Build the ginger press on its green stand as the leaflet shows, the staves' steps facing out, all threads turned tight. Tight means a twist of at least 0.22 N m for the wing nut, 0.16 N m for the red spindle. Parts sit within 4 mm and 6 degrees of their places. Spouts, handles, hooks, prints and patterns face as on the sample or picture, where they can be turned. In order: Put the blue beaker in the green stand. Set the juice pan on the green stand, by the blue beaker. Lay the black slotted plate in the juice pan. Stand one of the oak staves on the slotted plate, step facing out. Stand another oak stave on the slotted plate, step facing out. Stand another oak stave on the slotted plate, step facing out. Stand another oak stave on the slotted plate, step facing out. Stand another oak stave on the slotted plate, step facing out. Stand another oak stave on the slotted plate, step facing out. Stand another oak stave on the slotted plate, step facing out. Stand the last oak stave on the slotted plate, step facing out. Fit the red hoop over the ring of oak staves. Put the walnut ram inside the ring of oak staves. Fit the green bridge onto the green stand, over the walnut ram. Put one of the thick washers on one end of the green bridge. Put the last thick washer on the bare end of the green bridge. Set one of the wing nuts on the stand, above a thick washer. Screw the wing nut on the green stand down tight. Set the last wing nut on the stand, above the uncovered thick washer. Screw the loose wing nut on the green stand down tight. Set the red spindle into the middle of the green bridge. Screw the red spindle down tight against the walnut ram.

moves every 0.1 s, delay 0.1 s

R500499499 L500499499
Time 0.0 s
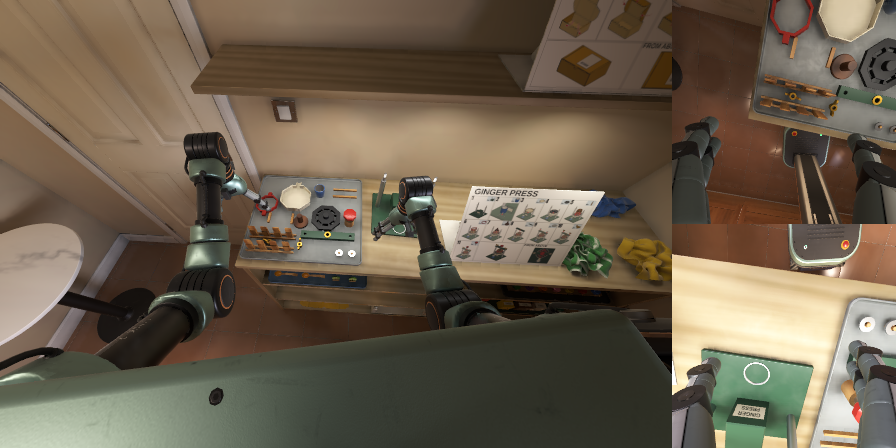C558 R556674351500600500401500489126t500425646i512574647m488574647e564623272 L430644355500600500599500511126t500575645i512426647m488426647e438611280 E493558

Lt500502499i500498499m500498499
Lt500510494i500490495m500490495
Lt500519488i500480489m500480489
Lt500523483i500475484m500475484
Lt500518485i500480486m500480486
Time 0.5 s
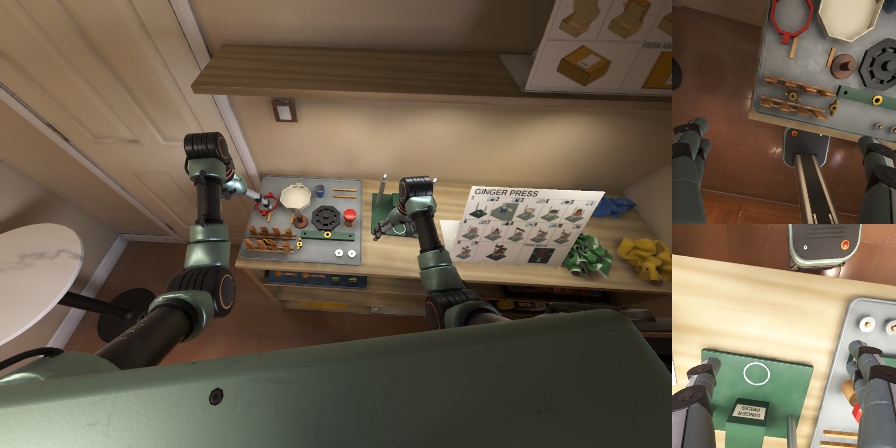C558 R556674351500600500401500489126t500425646i512574647m488574647e564623272 L430644355500600500599500511126t500587638i512413640m488413640e438611280 E493558

Lt500511490
hold
hold
R500498498 L499499498
R501495492503500500500 L494502497500501500500
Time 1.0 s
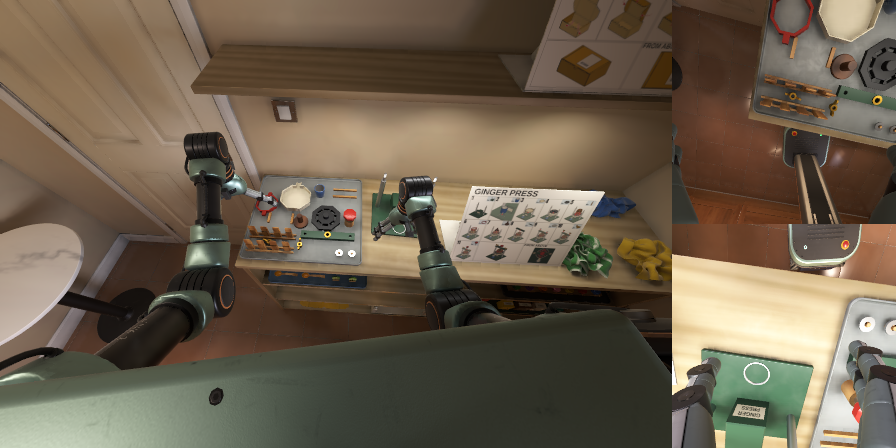C558 R556674351500600500401500489126t500425646i512574647m488574647e564623272 L430644355500600500599500511126t500602626i512398629m488398629e438611280 E493558

R502492485505500501500 L488506495500503500500t500496504i500505503m500505503
R504487475509500501500 L480510489500505500500t500488510i500513508m500513508
R506482468511500501500 L475513483501507500500t500488510
R506480463512500501500 L472516473501509500500t500486511i500512508m500512508
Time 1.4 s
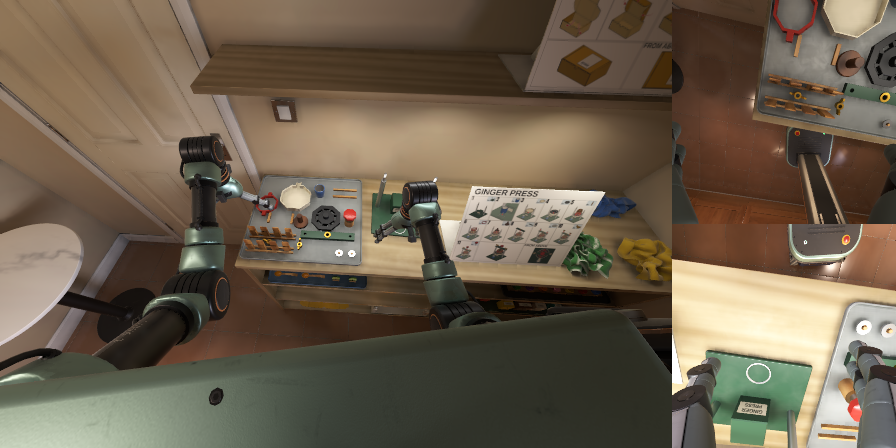C558 R557671346499600507401500489126t500425646i512574647m488574647e566626263 L425647353500600499600500507126t500598629i512403632m488403632e434612277 E493558

R506480464512500501500 L473517462500511500500t500487509i500510507m500510507
R504484473509500501500 L477515455500512500500t500487508i500513508m500513508
R502489482506500501500 L481514454500512500500t500487507i500513508m500513508
R501495492503500501500 L483515453500510500500t500490504i500513505m500513505
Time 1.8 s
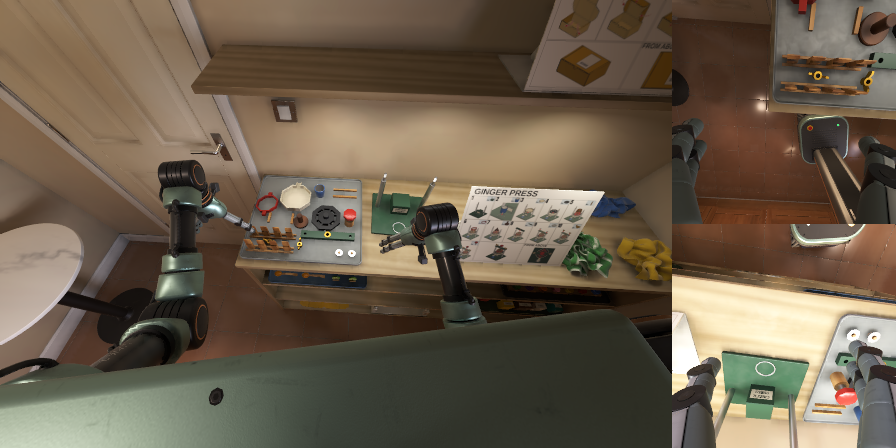C558 R559664334498597523401500489126t500425646i512574647m488574647e573628245 L415653340500600500600500493126t500582641i512416641m488416641e424618265 E493558

R501499497 L485514454499509500500t500492502i500512503m500512503
L488512459499507500500t500495501i500511501m500511501
L490509465500505500500t500497500i500513500m500513500
L493506474500503500500t500497500i500512500m500512500
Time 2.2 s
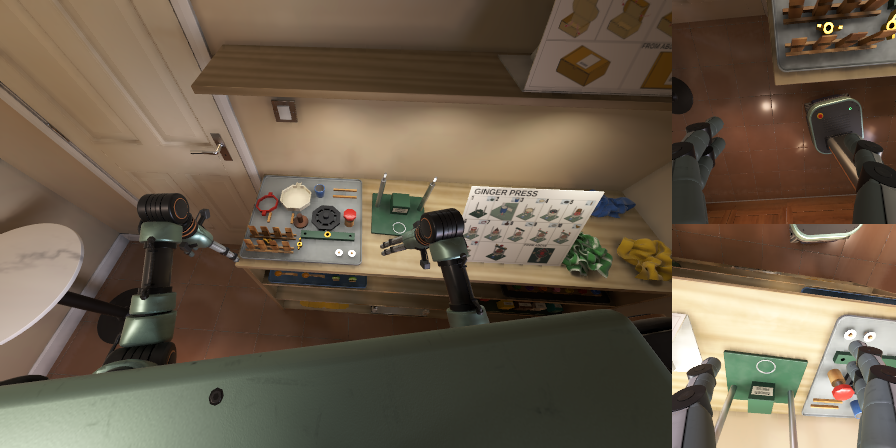C558 R559663332497597525401500489126t500425646i512574647m488574647e575627241 L408659322500600500598500480122t500571646i512432647m488432647e414621245 E493558

L496504481t500492500i500512500m500512500
L499502491t500490500i500512500m500512500
L500500497t500490500i500512500m500512500
Lt500491500i500512500m500512500
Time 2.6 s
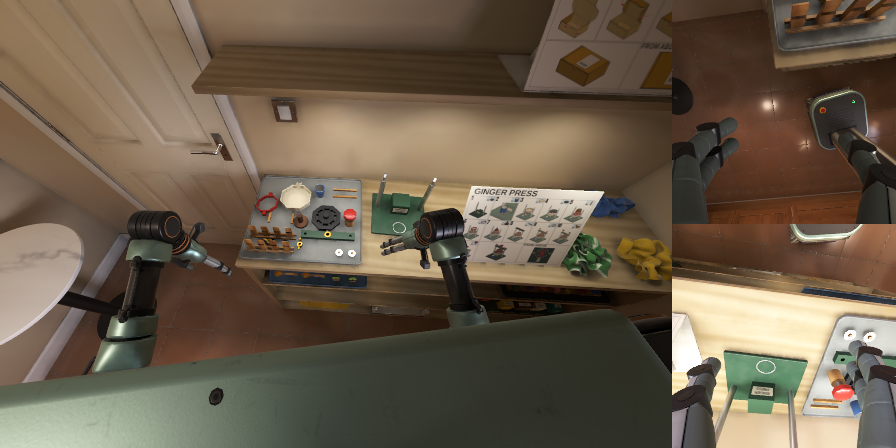C558 R559663332497597525401500489126t500425646i512574647m488574647e575627242 L406661314500600500597500477100t500563646i512447647m488447647e408620237 E493558

Lt500491500i500505500m500505500
Lt500491500i500505500m500505500
Lt500490500i500504500m500504500
R501498498 L500498498t500490500
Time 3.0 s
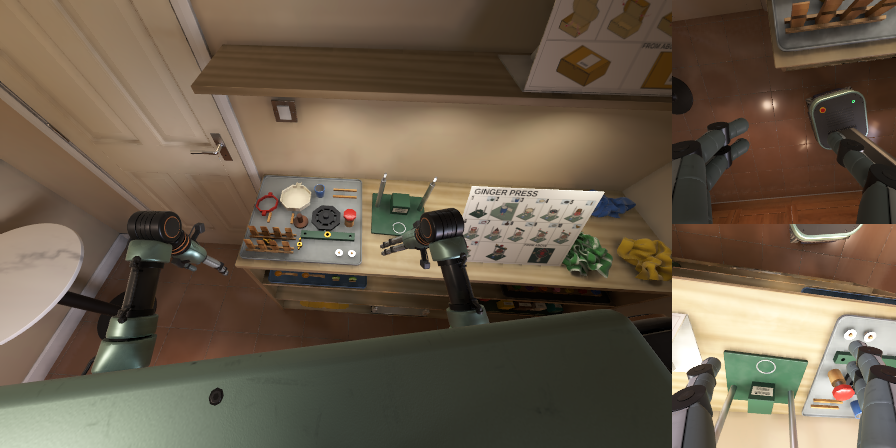C558 R559663332497597525401500489126t500425646i512574647m488574647e575627241 L406661314500600500597500477079t500553646i512456647m488456647e408620236 E493558

R501498498 L500498498t500499500
Lt500489499i500511499m500511499
L501499499t500498499i500501500m500501500
Lt500496499i500499500m500499500
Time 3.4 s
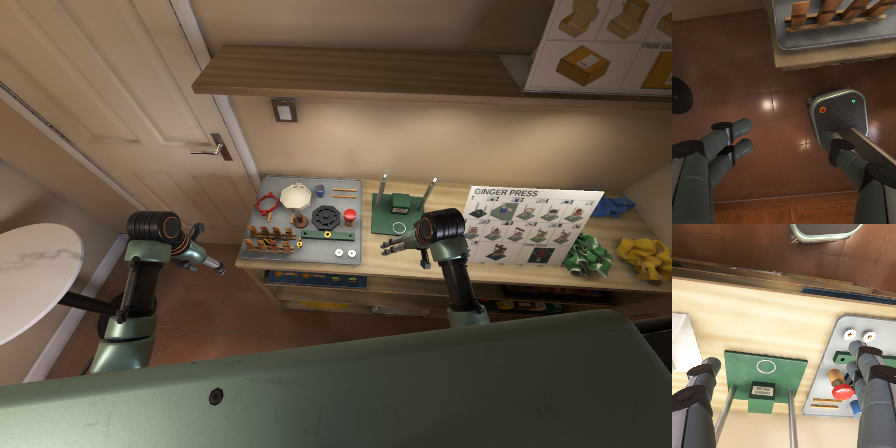C558 R559662332497597525401500489126t500425646i512574647m488574647e575627242 L406661314500600500597500477067t500545646i512461646m488461646e408620236 E493558

hold
B500500498
B501501493
B501502484
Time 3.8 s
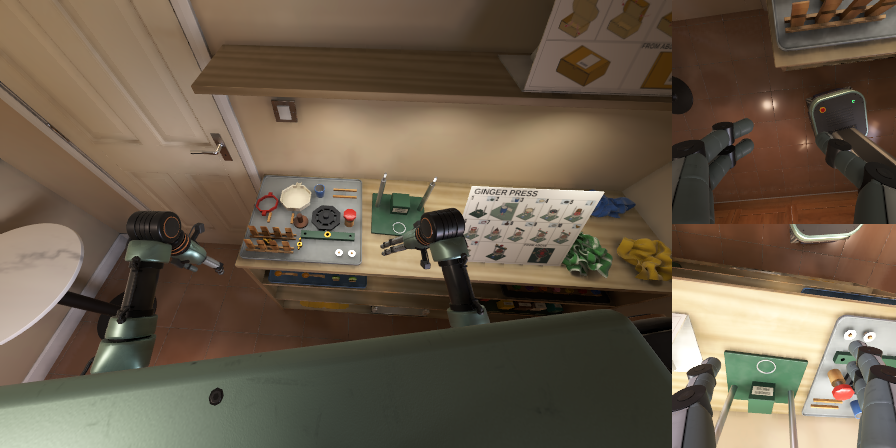C558 R559662332497597525401500489126t500425646i512574647m488574647e575627241 L406661314500600500597500477063t500541645i512461646m488461646e408620236 E493558

B502503475
B503504466
B504505458
B505505450
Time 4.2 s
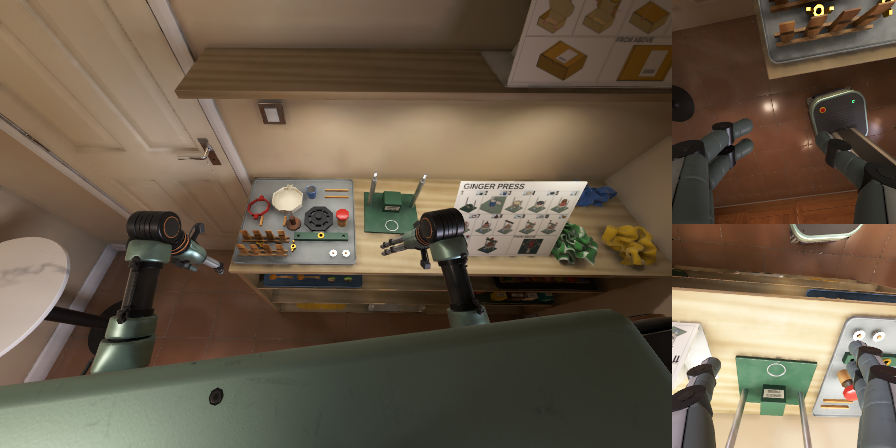C558 R559662332497597525401500489126t500425646i512574647m488574647e575627242 L406661314500600500597500477064t500541645i512461646m488461646e408620236 E493558

B505506444
B506507438
B506508430
B507507426
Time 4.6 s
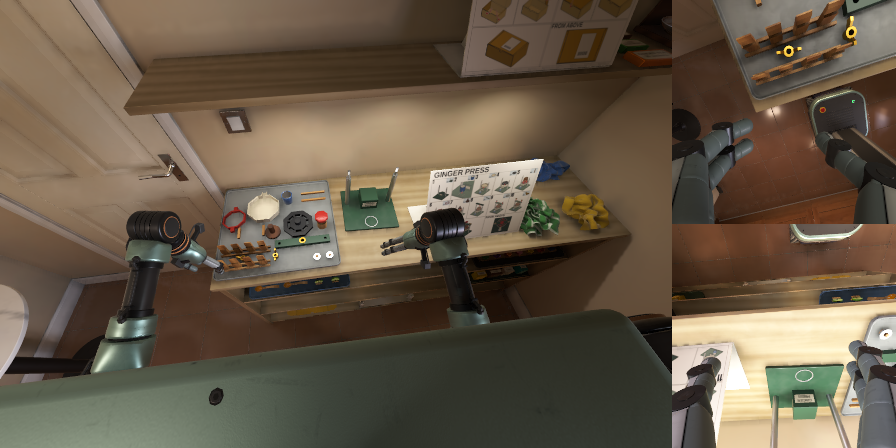C558 R559663332497597525401500489126t500425646i512574647m488574647e575627241 L406661314500600500597500477064t500541645i512461646m488461646e408620236 E493558

B507508423
B508509418
R501500499 L501499499 B508509416
B508509415
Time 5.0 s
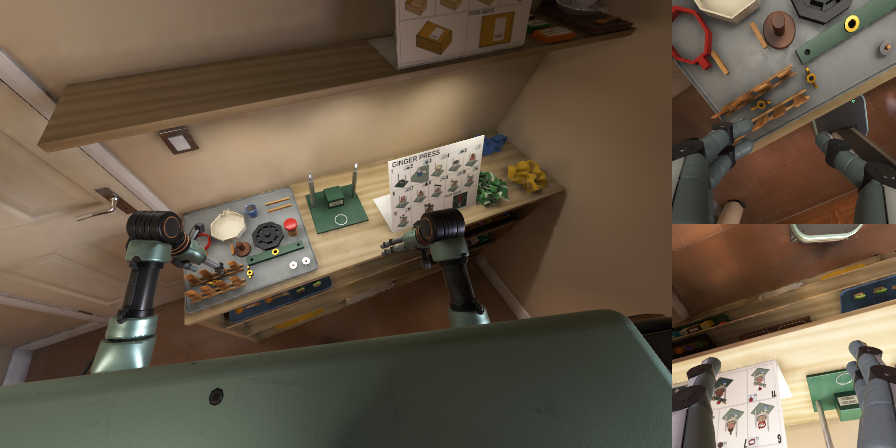C558 R559662332497597525401500489126t500425646i512574647m488574647e575627242 L406661314500600500597500477064t500541645i512461646m488461646e408620236 E493558

B508509412
B508509414
B508509413
B508509418
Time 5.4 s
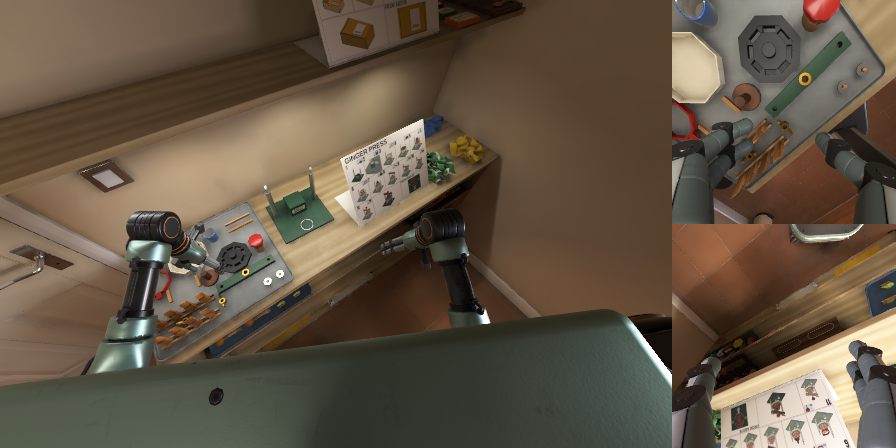C558 R559663332497597525401500489126t500425646i512574647m488574647e576627241 L406661314500600500597500477064t500541645i512460646m488460646e408620236 E493558

B508509418
B507508423
B506507429
B506507435
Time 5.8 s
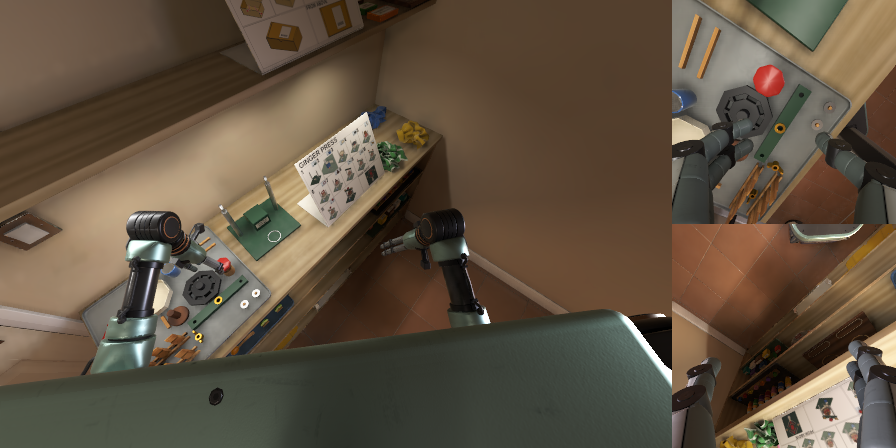C558 R559663332497597525401500489126t500425646i512574647m488574647e576627241 L406661313500600500597500477064t500541645i512460646m488460646e408620236 E493558

B506507440
B505506447
B504505453
B503504462
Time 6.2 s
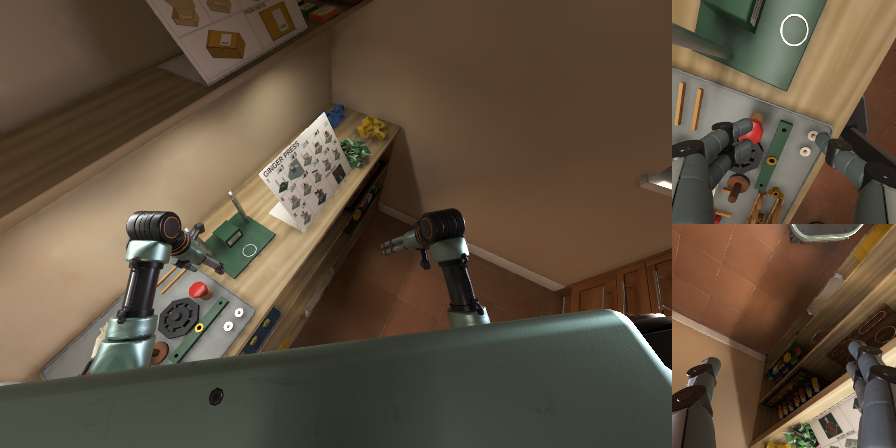C558 R559663332497597525401500489126t500425646i512574647m488574647e575627241 L406661313500600500597500477064t500541645i512460646m488460646e408620236 E493558

B502503471
B502502479
B501501487
hold
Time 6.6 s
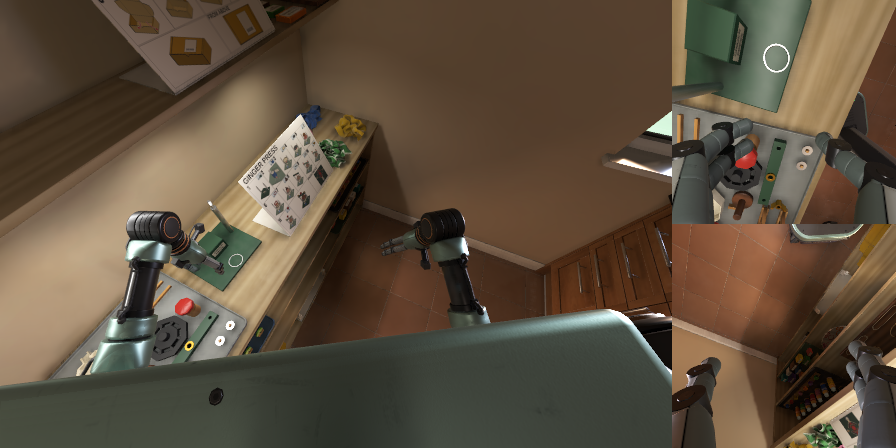C558 R559663332497597525401500489126t500425646i512574647m488574647e575627241 L406661313500600500597500477064t500541645i512460646m488460646e408620236 E493558

hold
hold
E505499
E525495
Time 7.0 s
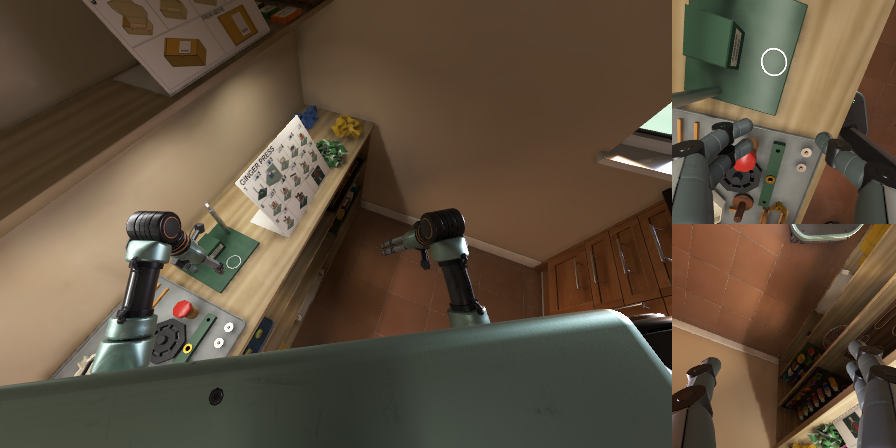C558 R559663332497597525401500489126t500425646i512574647m488574647e575627241 L406661313500600500597500477064t500541645i512460646m488460646e408620236 E493558

E557489
E591482
E619476
E631473
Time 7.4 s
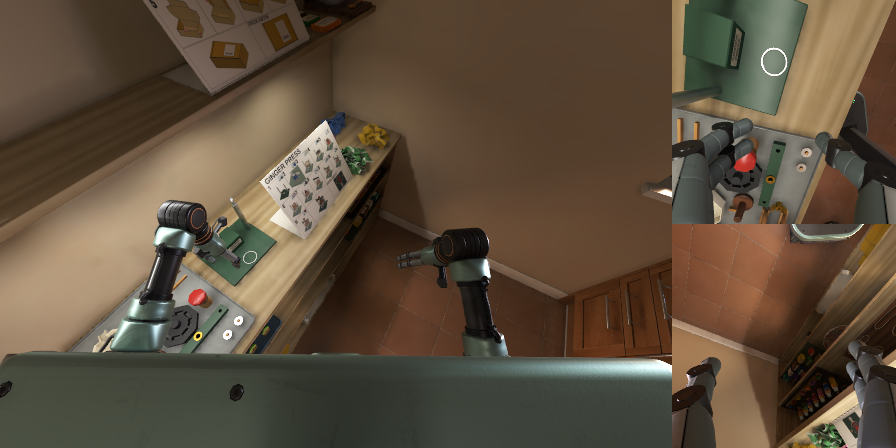C556 R576663319501597525400500506126t500425646i512574647m488574647e576628228 L422662329500600500592500460064t500541645i512460646m488460646e410621252 E504556

E628474
E607478
E573485
hold
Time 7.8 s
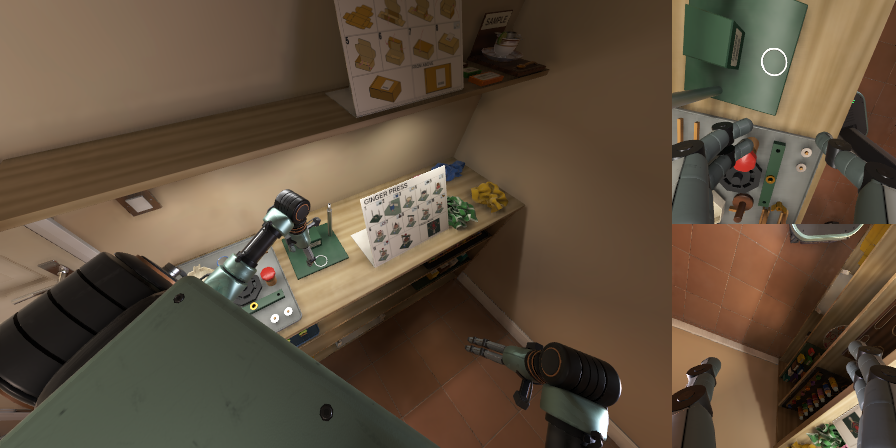C550 R610665270514597521417500555126t500425646i512574647m488574647e564630190 L481664354500600500560500420064t500541645i512460646m488460646e432623294 E534550

hold
hold
hold
hold
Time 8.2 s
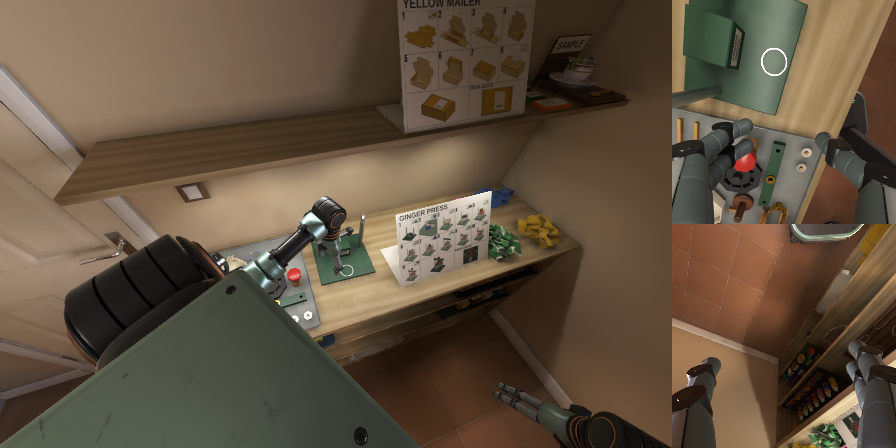C548 R614666254517597519425500566126t500425646i512574647m488574647e558630182 L498664356500600500548500412064t500541645i512460646m488460646e442623302 E541548

hold
L497492499
L492485500500501500500
L478483504500502500500
L463488507500504500500
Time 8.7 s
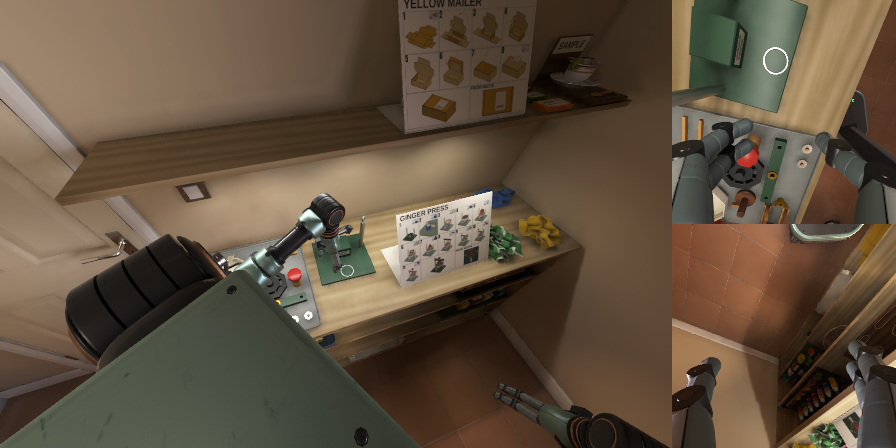C548 R614666254517597519425500566126t500425646i512574647m488574647e558630182 L496661356500600500547500412064t500541645i512460646m488460646e439622304 E541548

L451497512500506500500
L446505515500508500500
L447512519500510500500
L450516521500511499500
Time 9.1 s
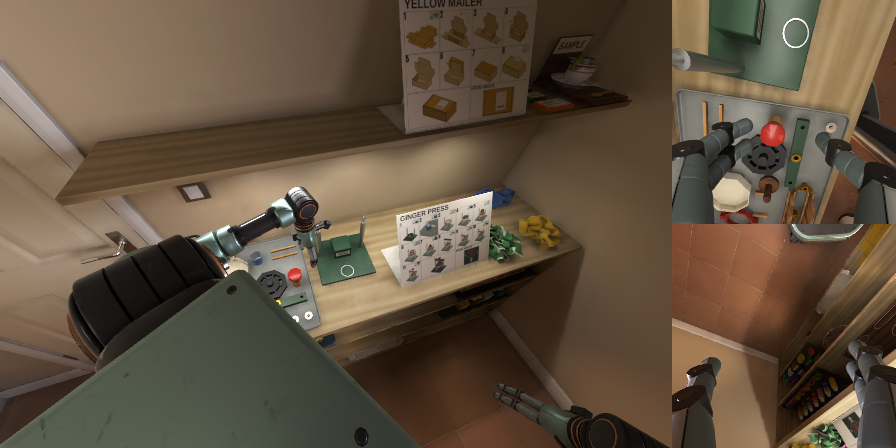C548 R614666254517597519425500566126t500425646i512574647m488574647e558630182 L477661361499600500539501408064t500541645i512460646m488460646e417605312 E541548

L452519523500512499500
L452520524500513500500
L451520523500513500500
L450519521500512500500
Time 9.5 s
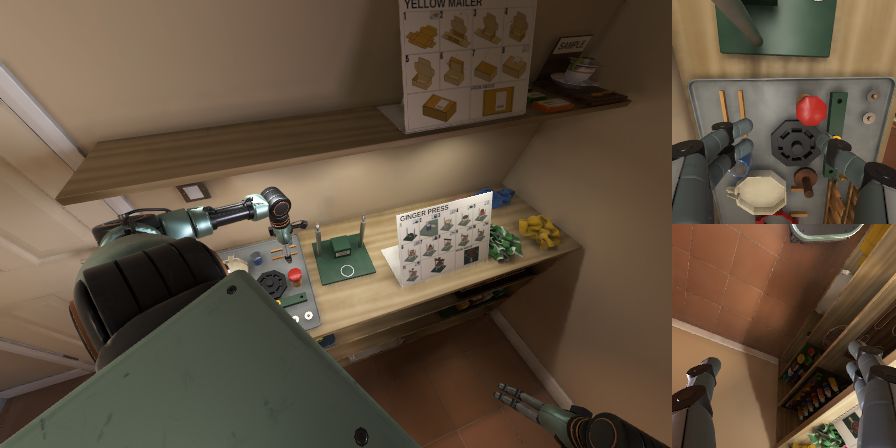C548 R614666254517597519425500566126t500425646i512574647m488574647e558630182 L457669371500600500522500403064t500541645i512460646m488460646e404587317 E541548

L447518519501512500500
L447517517501511500500
L446516516501510500500
L449518514500509500500
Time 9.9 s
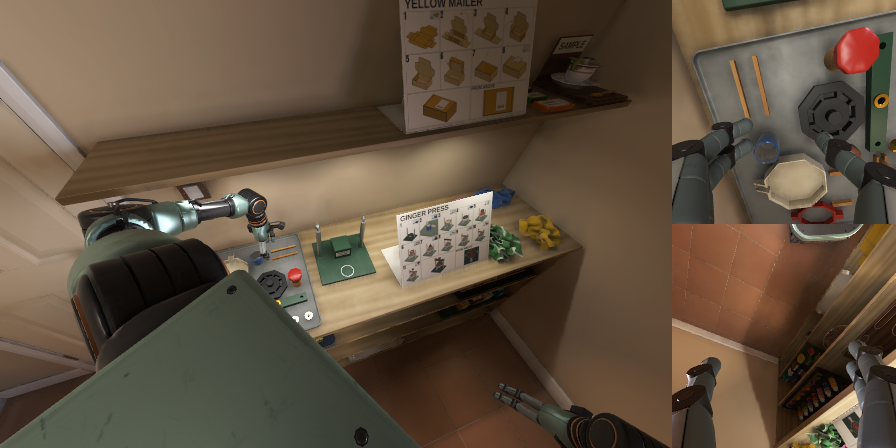C548 R614666254517597519425500566126t500425646i512574647m488574647e558630182 L435677380500600500506500400064t500541645i512460646m488460646e402580318 E541548

L458522510500507501500
L469527507501505501500
L483525503501503501500
L494519500
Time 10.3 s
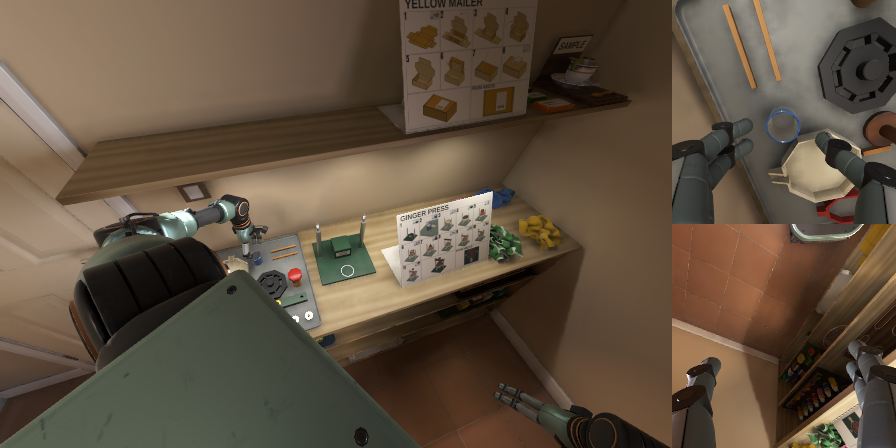C548 R614666254517597519425500566126t500425646i512574647m488574647e558630182 L419687384500600500498500400064t500541645i512460646m488460646e405588316 E541548

L500509498500501500500
hold
hold
L500498499
L500499499
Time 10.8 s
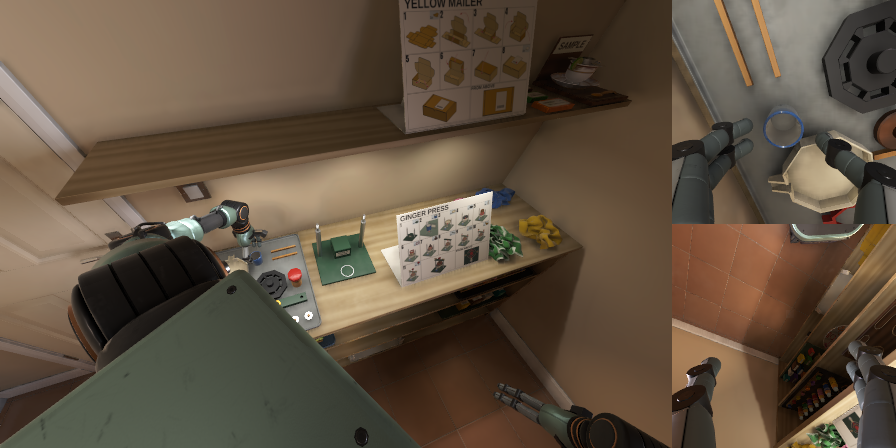C548 R614666254517597519425500566126t500425646i512574647m488574647e558630182 L418691384501600500496500400064t500541645i512460646m488460646e408594315 E541548

L500503499
L500508499
L500512499
L500513498t500496500i500504500m500504500
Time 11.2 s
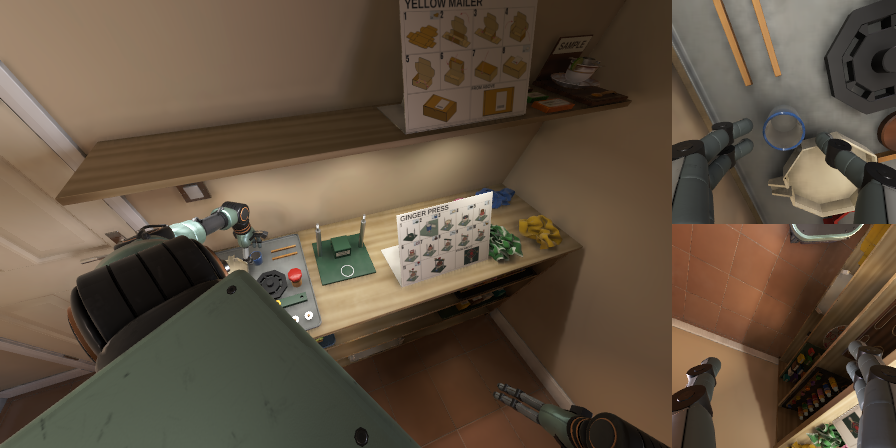C548 R614666254517597519425500566126t500425646i512574647m488574647e558630182 L418693384501600500496500400064t500541645i512460646m488460646e410595315 E541548

L500512498t500495500i500505500m500505500
L500508499501500501500
L500505499t500495500i500505500m500505500
Lt500495500i500505500m500505500
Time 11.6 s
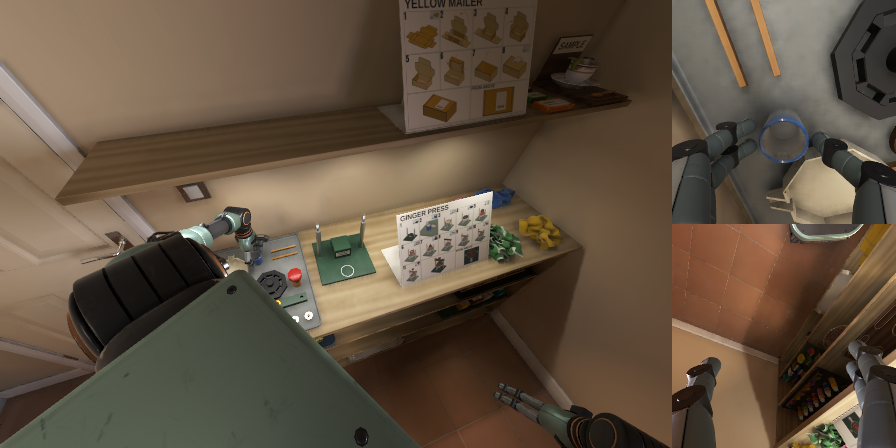C548 R614666254517597519425500566126t500425646i512574647m488574647e558630182 L418698384500600500496500400055t500537645i512465646m488465646e414600315 E541548

Li500505500m500505500
Lt500496500i500505500m500505500
L500498498t500496500i500505500m500505500
Lt500496500i500505500m500505500
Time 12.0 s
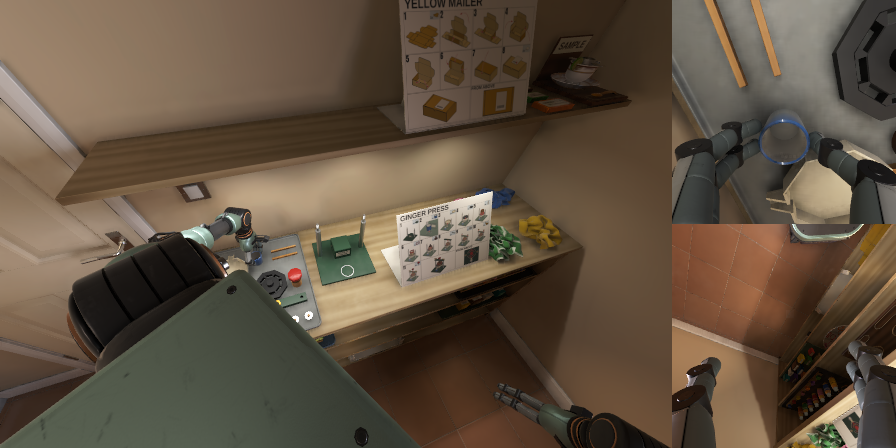C548 R614666254517597519425500566126t500425646i512574647m488574647e558630182 L418699384500600500496500400045t500532645i512470647m488470647e414600315 E541548

Lt500496500i500505500m500505500
Lt500501500i500499500m500501500
Lt500494499i500504499m500504499
Lt500488497i500509498m500508498
Lt500482495i500513496m500512496
Lm500512497
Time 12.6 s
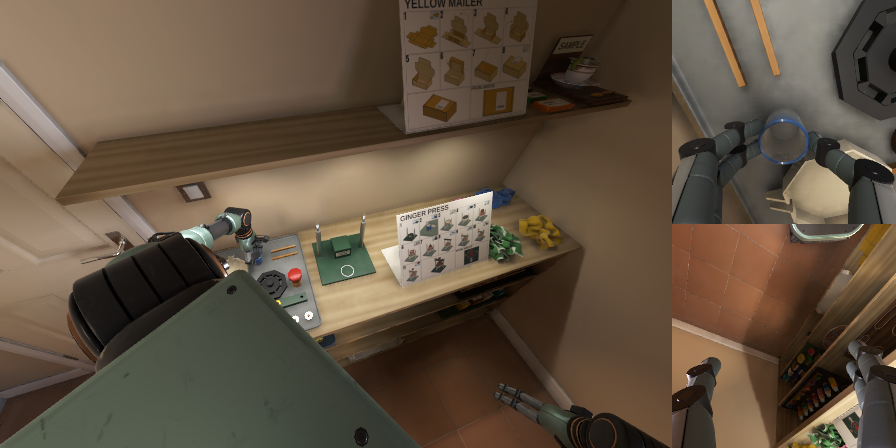C548 R614666254517597519425500566126t500425646i512574647m488574647e558630182 L418699384500600500496500400040t500529645i512472647m488473646e414600315 E541548

Li500514497m500513497
hold
L501498499m500512497
L502498499
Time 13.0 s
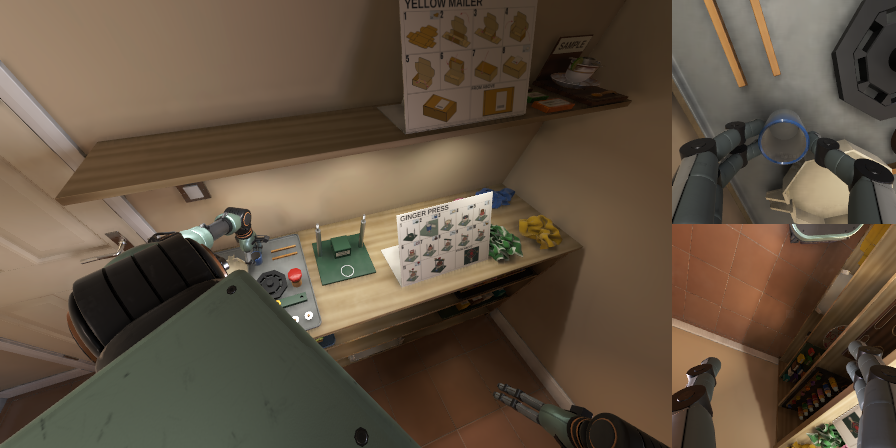C548 R614666254517597519425500566126t500425646i512574647m488574647e558630182 L418699384500600500496500400039t500529645i512473647m488474646e414600315 E541548

hold
hold
hold
L500490499
L502482498
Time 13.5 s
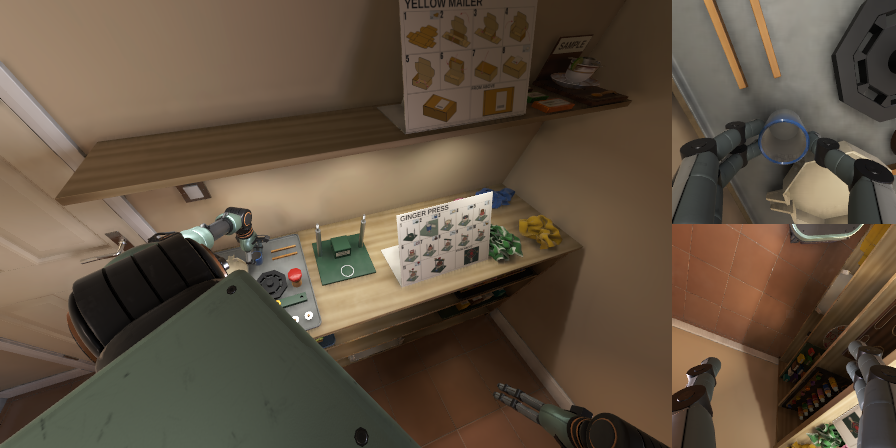C548 R614666254517597519425500566126t500425646i512574647m488574647e558630182 L419699384500600500496500400039t500529645i512473647m488474646e414600315 E541548

L511473497500501500500
L523469494500503499500
L537470491500505499500
L547475487500506500500
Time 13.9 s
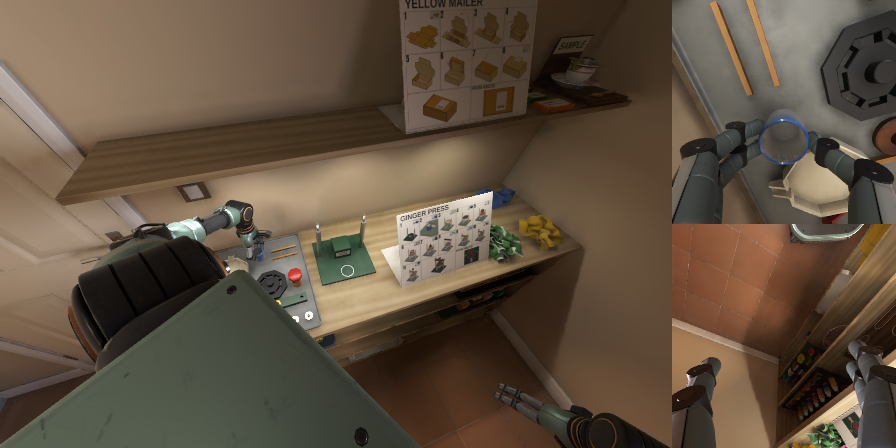C548 R614666254517597519425500566126t500425646i512574647m488574647e558630182 L423689384500600501494501400039t500529645i512473647m488474646e407593315 E541548

L551479485500506500500
L552481483500505499500
L552483480500505499500
L551483478500505499500
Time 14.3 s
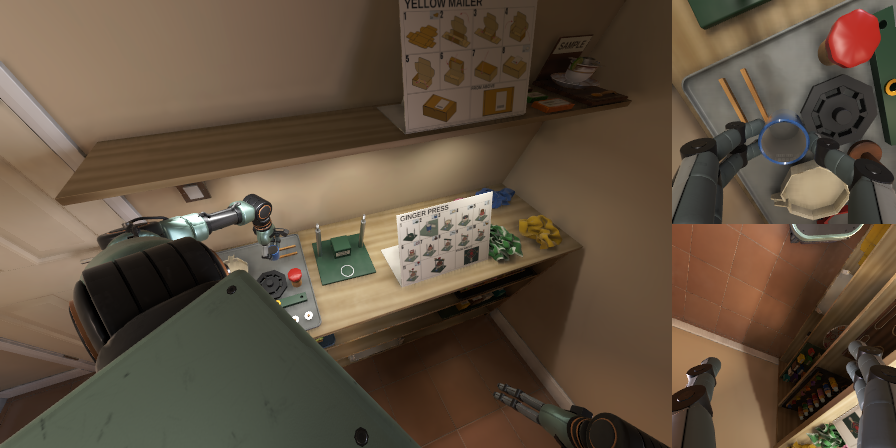C548 R614666254517597519425500566126t500425646i512574647m488574647e558630182 L443681378500600501486501401039t500529645i512473647m488474646e405591315 E541548

L550484477500505500500
L552485478500505500500
L554488481500505499500
L554491487500504499500
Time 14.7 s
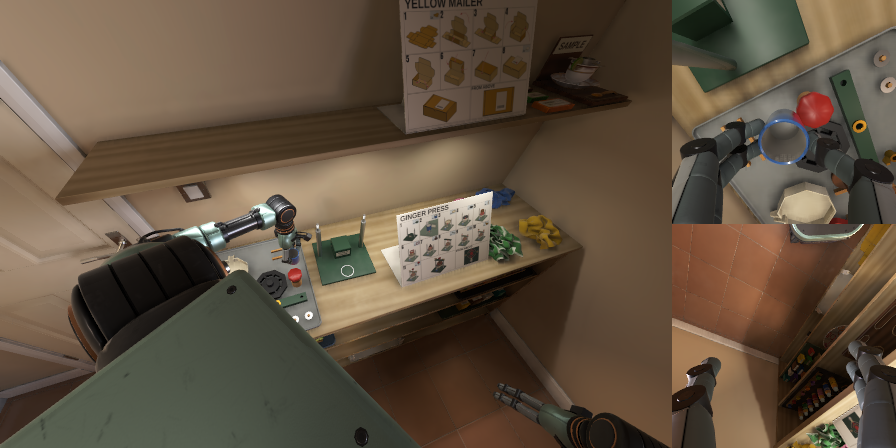C548 R614666254517597519425500566126t500425646i512574647m488574647e558630182 L465674370500600501479501402039t500529645i512473647m488474646e411600312 E541548

L556496493500505500500
L557500499500505500500
L556504504500505500500
L554509508500505499500
